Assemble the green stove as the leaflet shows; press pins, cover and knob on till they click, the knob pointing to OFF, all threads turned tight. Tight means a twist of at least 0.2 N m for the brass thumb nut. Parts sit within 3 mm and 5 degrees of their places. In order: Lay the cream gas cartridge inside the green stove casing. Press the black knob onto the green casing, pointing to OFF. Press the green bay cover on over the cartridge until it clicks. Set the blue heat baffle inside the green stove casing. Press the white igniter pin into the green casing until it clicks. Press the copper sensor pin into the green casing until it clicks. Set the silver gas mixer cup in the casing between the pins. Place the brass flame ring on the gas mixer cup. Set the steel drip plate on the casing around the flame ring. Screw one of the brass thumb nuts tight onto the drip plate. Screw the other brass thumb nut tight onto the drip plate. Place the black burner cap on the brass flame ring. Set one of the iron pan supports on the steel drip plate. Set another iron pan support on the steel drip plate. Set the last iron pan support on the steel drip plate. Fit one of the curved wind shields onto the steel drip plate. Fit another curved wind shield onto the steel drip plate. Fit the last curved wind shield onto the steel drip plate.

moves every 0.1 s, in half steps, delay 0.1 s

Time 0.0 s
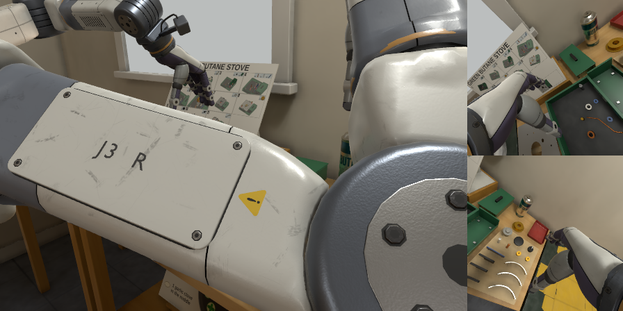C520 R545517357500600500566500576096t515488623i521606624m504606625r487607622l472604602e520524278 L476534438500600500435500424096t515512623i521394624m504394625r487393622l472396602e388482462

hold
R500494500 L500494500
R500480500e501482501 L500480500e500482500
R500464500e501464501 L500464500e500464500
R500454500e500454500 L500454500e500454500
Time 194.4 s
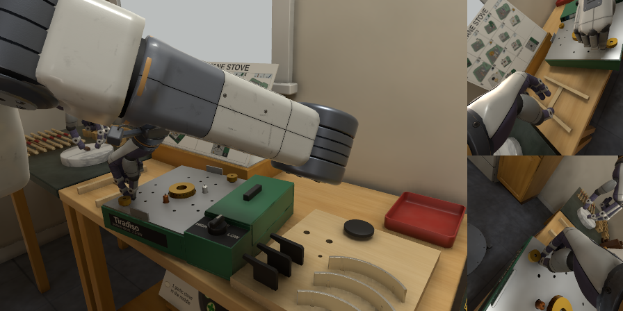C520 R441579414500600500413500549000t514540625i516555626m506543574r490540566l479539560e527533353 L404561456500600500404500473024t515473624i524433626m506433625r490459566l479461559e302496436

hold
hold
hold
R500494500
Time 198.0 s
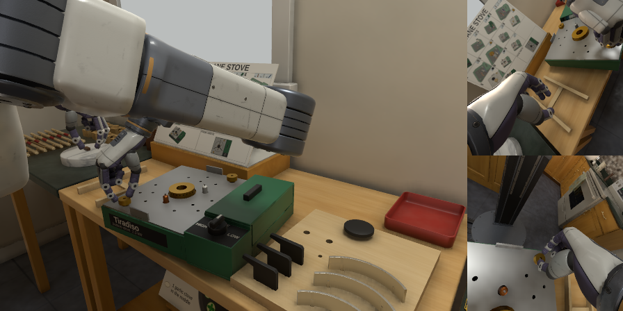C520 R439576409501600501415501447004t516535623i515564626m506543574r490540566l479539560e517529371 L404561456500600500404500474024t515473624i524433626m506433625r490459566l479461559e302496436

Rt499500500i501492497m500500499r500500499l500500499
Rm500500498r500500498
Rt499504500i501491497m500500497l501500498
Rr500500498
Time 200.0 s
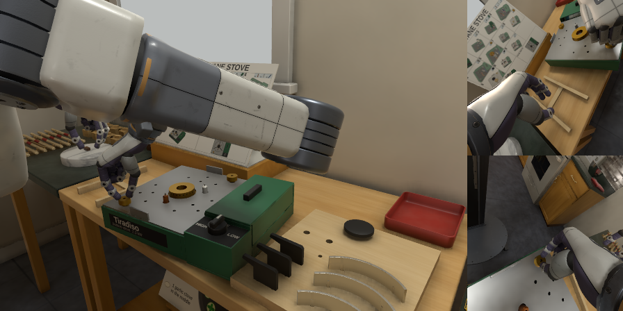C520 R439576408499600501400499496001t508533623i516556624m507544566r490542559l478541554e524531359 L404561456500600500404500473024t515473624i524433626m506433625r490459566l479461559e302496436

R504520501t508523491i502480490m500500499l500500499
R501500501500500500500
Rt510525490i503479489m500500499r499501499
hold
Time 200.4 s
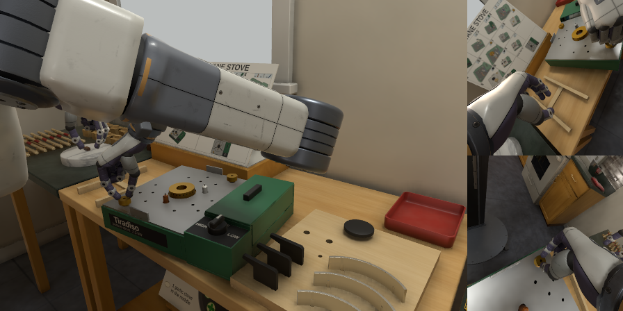C520 R438576409500600501400500496001t508533623i516555624m507544565r490542558l478541553e524531360 L404561455500600500404500474024t515473624i524433626m506433625r490459566l479461559e302496436

Rt509527489i505477489m500501498r500501499l500500499
Rt508528488i505476488
hold
hold
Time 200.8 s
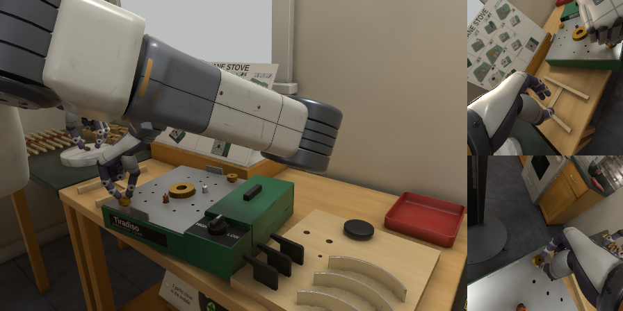C520 R438576409499600501400499496002t510533623i516554624m507545563r490543557l478541552e524531360 L404561456500600500404500474024t515473624i524433626m506433625r490459566l479461559e302496436

R501500501500500500500
L500502500
hold
hold
Rt508529488i505476487m500500499r499500499l500501499
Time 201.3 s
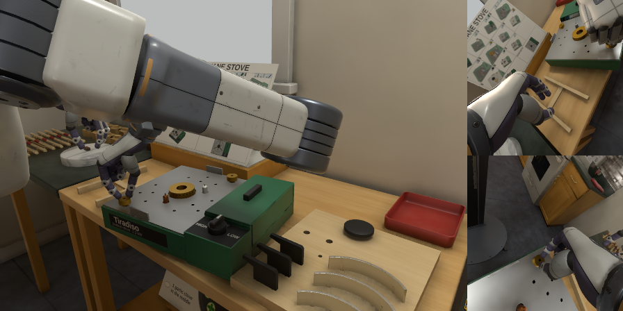C520 R438576409499600501400499496002t510533623i517554624m507545563r490543557l478542551e524531360 L404561456500600500404500474024t515473624i524433626m506433625r490459566l479461559e302496436

Rt507525490i504480490m500500501r499500500l501500500
Rt506510497i501496497m500499505r500498503l500500503
R500502500t505493500i499512501m500499508r500498507l501498506
Rt504488501i498517501m499499509r500499504l501498507
R499500499t505485501i498519502r500500502
Rt503486502i499510501m500499503r500500502 L499500499
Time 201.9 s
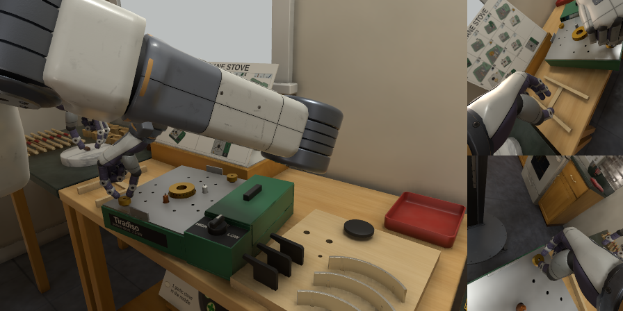C520 R438576409499600501400499496008t513531623i516563624m507544571r490541562l478540557e524531360 L404561456500600500404500473024t515473624i524433626m506433625r490459566l479461559e302496436

Rt502494501i500503501m500500502l500500502
Rt499500500i500499500m500500501r500500502l500500501
R501494499499500499500t499503500r500500502
R503484497
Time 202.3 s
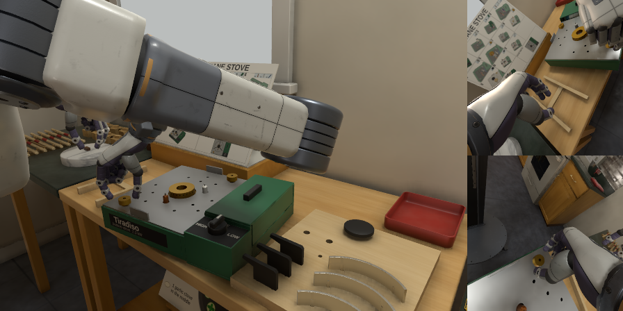C520 R438576409499600501400499496025t516518625i515573626m506543574r490541564l478539560e524531360 L404561456500600500404500474024t515473624i524433626m506433625r490459566l479461559e301496436

R504478499499490499500
R503480497500472500500r500499501
R501488499500454500500
R500494500500442500500
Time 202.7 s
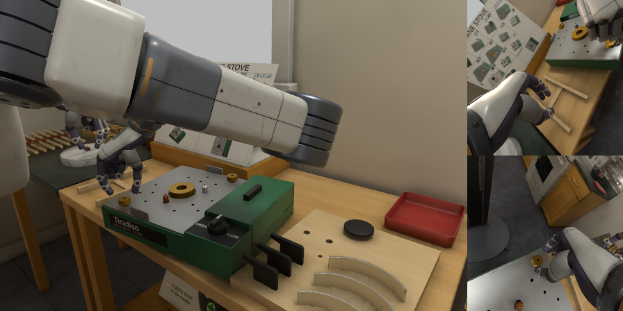C520 R439573409500600500401500489022t515521625i515572625m506543574r490541565l478539560e524530362 L404561456500600500404500473024t515473624i524433626m506433625r490459566l479461559e301496436

R499498501499442499500
R499498501499450499500
R500498500500466500500
hold
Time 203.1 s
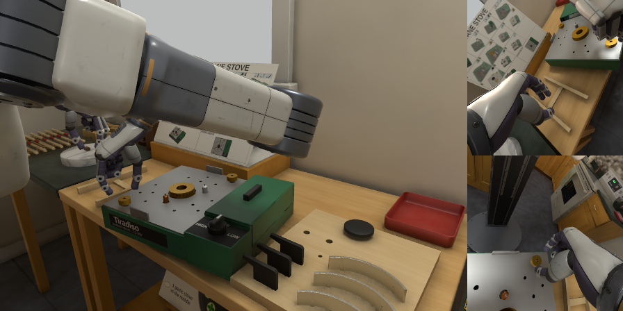C520 R439572409500600500413500451022t515521625i515572625m506543574r490540566l478539560e518529371 L404561456500600500404500473024t515473624i524433626m506433625r490459566l479461559e301496436

hold
hold
hold
R500516503499500499500t500501500
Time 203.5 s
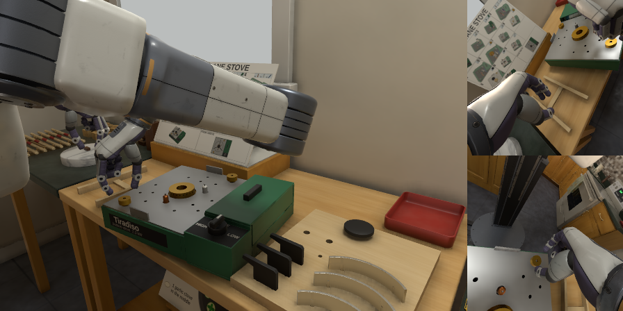C520 R439572409500600500415500447022t515521625i515572625m506543574r490540566l478539560e518529371 L404561456500600500404500474024t515473624i524433626m506433625r490459566l479461559e302496436

R500532503t501509498i501492498m500500499r500500499l500500499
R500538500t500503500i500497500m500500501r500501500l501500500
R500534500t500512497i501490498m500500499r500500499l501500499
R500522500t499498501i499502501m500500501r500500501l501500500
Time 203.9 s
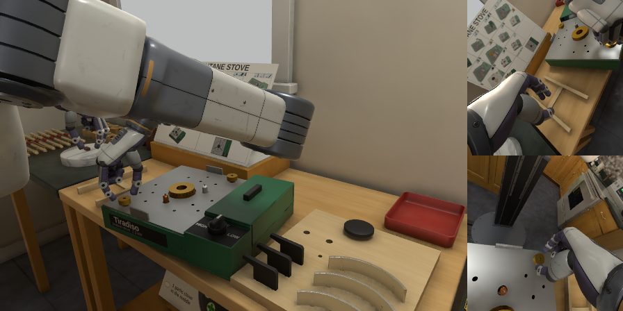C520 R439576409500600500415500447014t516526624i516568624m506543574r490540565l478539559e517531371 L404561456500600500404500473024t515473624i524433626m506433625r490459566l479461559e301496436

Rt501509498i501492498m500500499r500500499l500500499
Rt500496501i499504501m500500501r500500501l500500501
Rt500496501
Rt500495501
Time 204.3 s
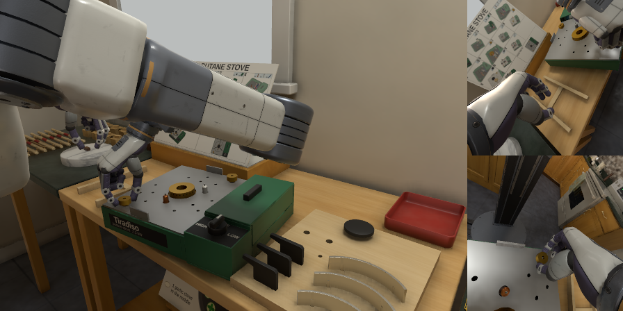C520 R439579409500600500415500447013t515527624i516567625m506543574r490540566l479539559e517532370 L404561456500600500404500473024t515473624i524433626m506433625r490459566l479461559e301496436

R499498499500498500500t501510498i501491498m500500499r500500499l500500499
Rt502524493i503478494m500500497r500500497l500500497
Rt500505500i500497500m500501500r500501500l501500500
Rt500506499i500498500m500500501r500500501
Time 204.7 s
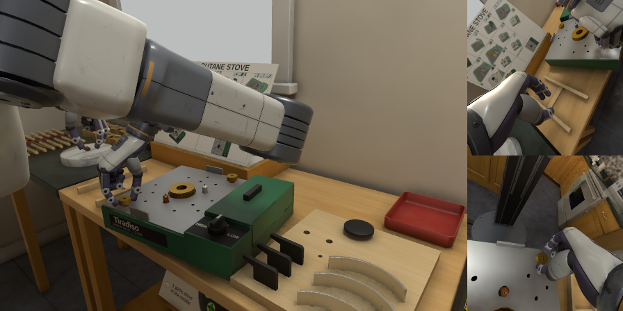C520 R439579409500600500416500446010t515528624i516564624m506543572r490540564l479539558e516532370 L404561456500600500404500473024t515473624i524433626m506433625r490459566l479461559e301496436

Rt502518495i502486496m500500499r500500499l500500499
Rt503530488i504474489m500500497r500500497l500500497
Rt504531487i504473488m500500497
Rt504532487i505472488m500500497r500500497l501501497
Rm500500497r500500497
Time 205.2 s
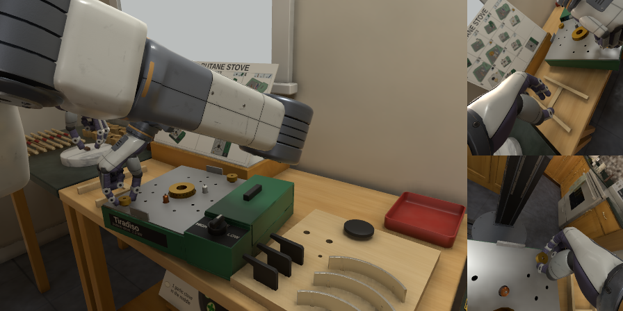C520 R439579409500600500416500446009t514529624i516563624m506544571r490540563l479539557e516532370 L404561456500600500404500473024t515473624i524433626m506433625r490459566l479461559e301496436

Rm500500497l501501498
Rt505532487m500500497r500500497l500500498
hold
R499500504500502500500m500500497r500501497l500500498
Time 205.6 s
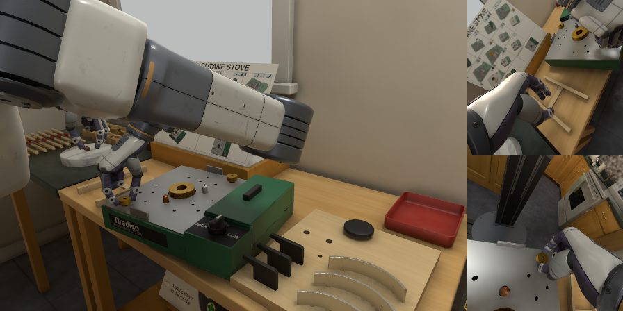C520 R439579409500600500416500446009t514529624i515563624m507544567r490540559l479540554e516532370 L404561456500600500404500473024t515473624i524433626m506433625r490459566l479461559e302496436

R500500508
R503500514500504500500e501492504
R504500521500506500500m500501498r499501499l500501499
R507500527503508500500
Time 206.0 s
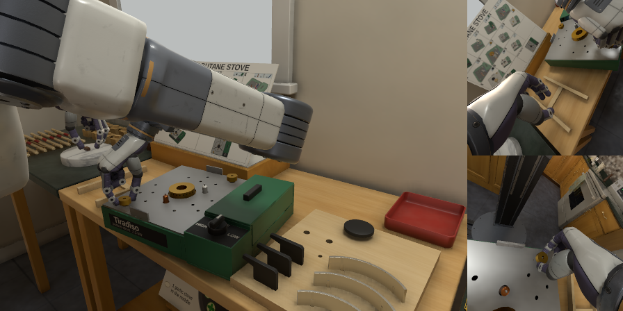C520 R439579409500600499415500447008t515531624i515565625m507544565r490541557l479540552e516532371 L404561455500600500404500474024t515473624i524433626m506433625r490459566l479461559e302496436

R507500530503510500500t503528488i506469486r499501499
R510500524500508500500t501523490i506469486r500501499l500501499
R511498520499508499500t501521490
R513500515500506500500t501514494i504479490r500501499
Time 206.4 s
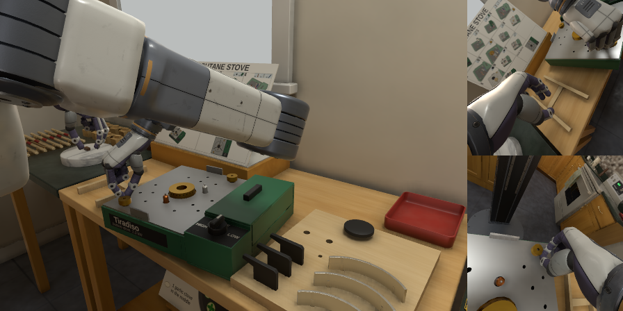C520 R440579415500600499412500452000t517547619i517555622m507545563r490542556l478542551e516531372 L404562456500600500404500473024t515473624i524433626m506433625r490459566l479461559e301496436

R509500517500506500500t501515493i504479490
R507500518500506500500t498492505i499505503m500499511r500498510l501497509
R503500514t498493505i499504503
Rt498495504i499502502
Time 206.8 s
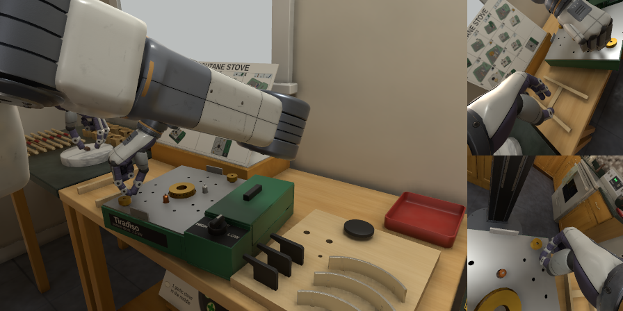C520 R442579418500600499410500456000t516544621i516557624m507543568r490541560l479540555e516531372 L404561456500600500404500474024t515473624i524433626m506433625r490459566l479461559e302496436

Rt499501502i500498501
Rt500500501i500499500
R500482500t500490500i499505500
R500460500
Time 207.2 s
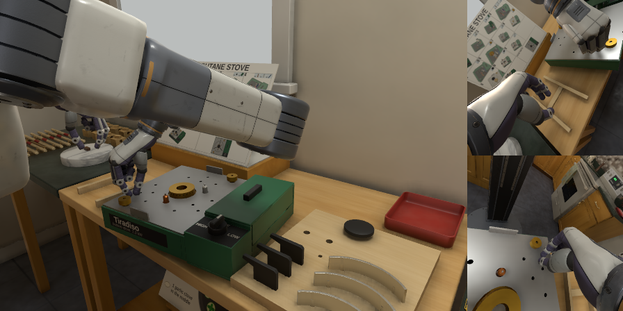C520 R442578418500600499410500456000t515539625i516558625m507544574r490540566l479539560e516530373 L404561456500600500404500473024t515473624i524433626m506433625r490459566l479461559e301496436

R507452473500480500500
R519460435500454500500
R527482401500432500500i500501500
R533500387500422500500
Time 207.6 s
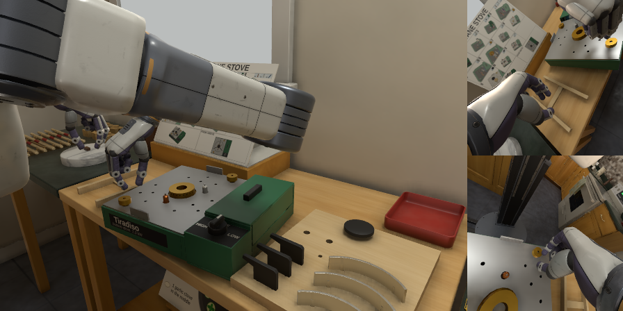C520 R444571411500600500420500440007t515531624i515562626m507544574r490540566l479539560e517528372 L404562456500600500404500474024t515473624i524433626m506433625r490459566l479461559e301496436

R526512411500438500500e515496481
R514514455500468500500
R504520487499490499500
R500526497
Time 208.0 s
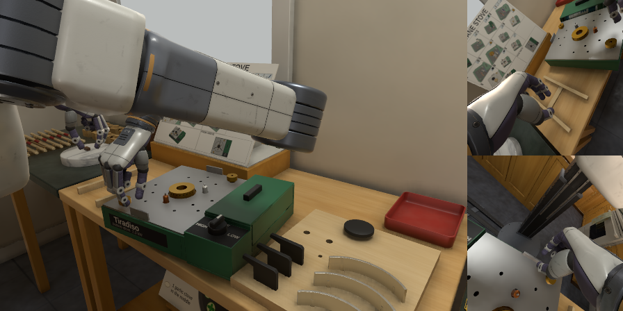C520 R448573396500600501445501416007t515531624i515563626m507544574r490540566l479539560e521527368 L404561456500600500404500473024t515473624i524433626m506433625r490459566l479461559e301496436

R500530500
R500526500
R500518500
hold
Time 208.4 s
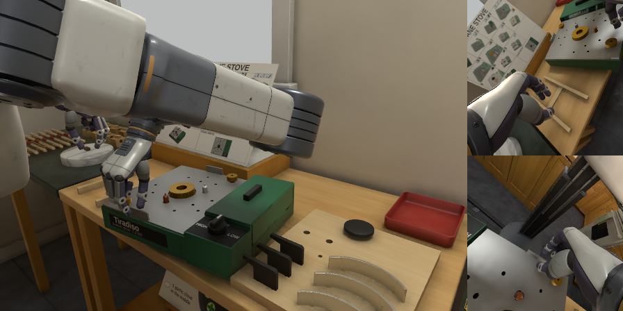C520 R448578396500600500446500416007t515531624i515563626m507544574r490540566l479539560e520529368 L404561456500600500404500473024t515473624i524433626m506433625r490459566l479461559e301496436

hold
hold
Rt500505500i501495500
hold
Rt500505500i501494500
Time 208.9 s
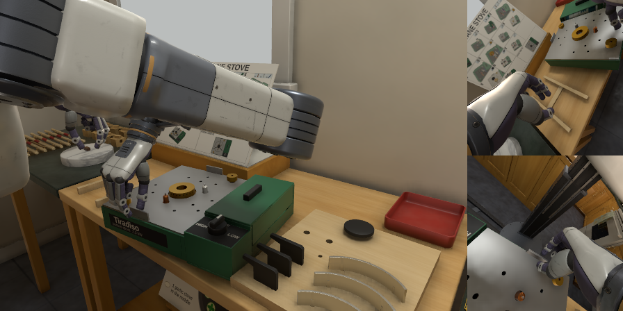C520 R448578396500600500446500416004t515533624i516561626m507544574r490540566l479539560e520530368 L404561456500600500404500473024t515473624i524433626m506433625r490459566l479461559e301496436

Rt500505500i500494500
Rt500504500i500495500
Rt500505500i501494500
Rt500503499i501496499
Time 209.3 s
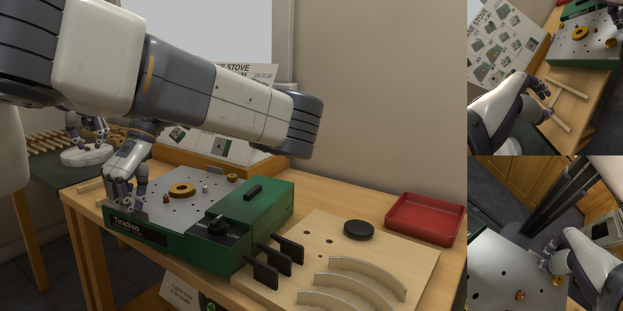C520 R448578396500600500445500416000t515537625i516554626m507544574r490540566l479539560e520530368 L404561456500600500404500474024t515473624i524433626m506433625r490459566l479461559e301496436

Rt501516494i503484493m500500498r500500498l500500498
Rt503528487i505472485m500500497r500500497
R500500506t504533482i506468480m500500497l501500497
R501500510500502500500m500500497r500500497l501501497
R503500517500506500500t504532483i506467481m500500497r500500497
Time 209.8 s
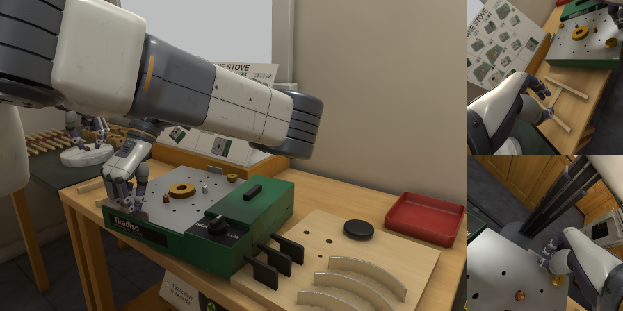C520 R448578396500600500445500416000t515540624i517552625m507544571r490540563l479539558e520530368 L404561456500600500404500474024t515473624i524433626m506433625r490459566l479461559e301496436

R506498523t504530484m500500497l501500498
R506498528501506501500i507465480m500500497r500500497l500500498
R507500532503508500500t504527486m500500497l500500498 L500502503
R507500535503508500500
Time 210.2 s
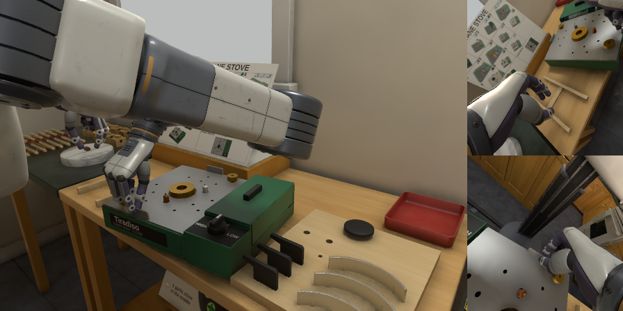C520 R449578398500600499443499418000t516544623i517556627m507544568r490540560l479539555e519530368 L404561455500600500404500474024t515473624i524433626m506433625r490459566l479461559e302496436

R509500537503508500500t503525487m500500497r500501498l500501498
R510500535503508500500t504527485r500501498
R510500530
R510500527503504497500m500501498r500501499l500501499
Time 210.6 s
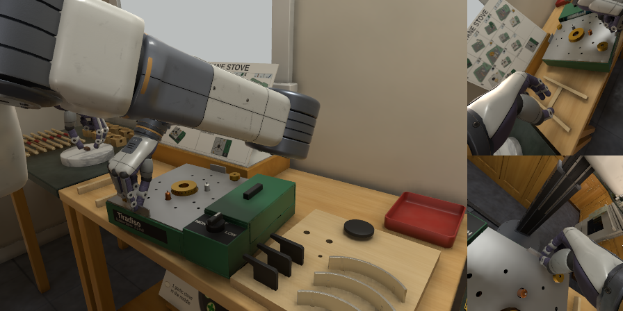C520 R449578402499600499439499420000t515545622i516557627m507544564r490541558l479540552e519530369 L404561455500600500404500473024t515473624i524433626m506433625r490459566l479461559e301496436

hold
hold
R506500508r499501499
hold
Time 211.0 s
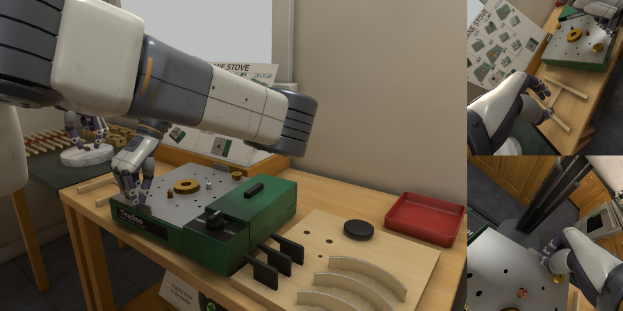C520 R450578404500600499438499421000t515544622i516557627m507545563r490542557l478541551e518529370 L404561455500600500404500473024t515473624i524433626m506433625r490459566l479461559e301496436

hold
hold
hold
hold
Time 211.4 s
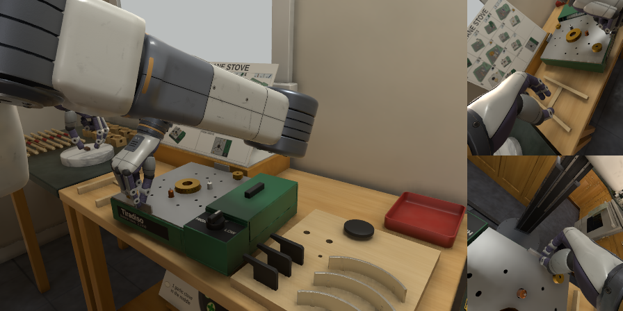C520 R450578405500600499438500421000t515544623i516556626m507545563r490543556l478541551e518529370 L404561456500600500404500473024t515473624i524433626m506433625r490459566l479461559e301496436

hold
R503500500t503521490i505473488
R500500497t501507498i501492498
R500496497t500499500i500502500
R500490497t500497500i499504500
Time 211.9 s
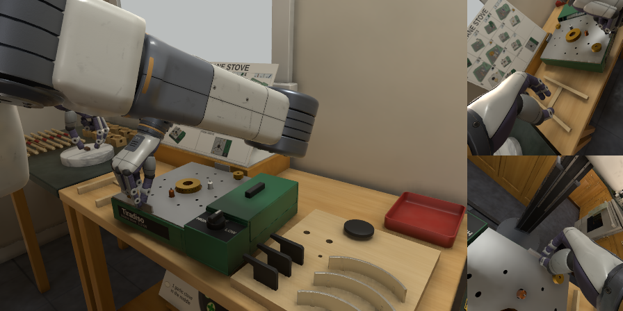C520 R450578405500600500438500422000t515542624i516556627m507545562r490543556l478541551e519529370 L404561456500600500404500473024t515473624i524433626m506433625r490459566l479461559e301496436

R500474500t500496499i499506499m500500501r500500501
R497460503500504500500t501481500i499518498m500500502r500498503l500499504
R487464518500516500500i499515499m500499507r500498506l500499503
R478482534500530500500t501486501i500510500m500499505r500499504l501498506
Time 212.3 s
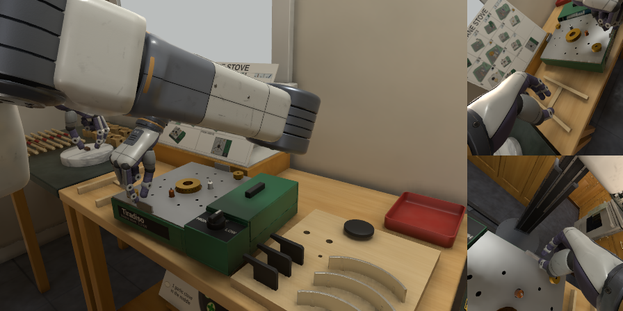C520 R449573405500600500436500423010t515531624i515567625m507545564r490541558l478541553e519527371 L404561456500600500404500473024t515473624i524433626m506433625r490459566l479461559e301496436

R471496544500540500500m500499508l501499504e492498511
R468502547500544500500t500499501i500499500r500500502l501499504
R471502544501542501500m499500505
R473504538501538501500r500500502
